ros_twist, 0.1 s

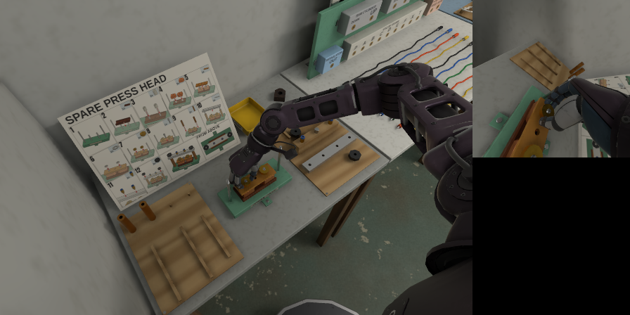R 432 -289 70, -1 0 -100, 55 83 0, 22, tips 13 21 105, 20 56 106, 5 56 106, -9 34 55, -18 33 50. Base. Camera 245 63 741, 30 -50 -81, -90 -44 -6

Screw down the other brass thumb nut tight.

twist: {linear: {x: 0.000, y: 0.000, z: 0.000}, angular: {x: 0.00, y: 0.00, z: 0.00}}
gripper: {position: 0.005}
thumb: {thumb_x: 0.010, thumb_y: 0.083, thumb_z: -0.047}
index: {index_x: -0.007, index_y: -0.042, index_z: -0.015}
middle: {middle_x: -0.005, middle_y: -0.042, middle_z: -0.022}
ring: {ring_x: 0.000, ring_y: 0.000, ring_z: -0.010}
little: {little_x: 0.000, little_y: 0.000, little_z: 0.000}
cmd_vel: {linear: {x: 0.000, y: 0.000}, angular: {z: 0.00}}
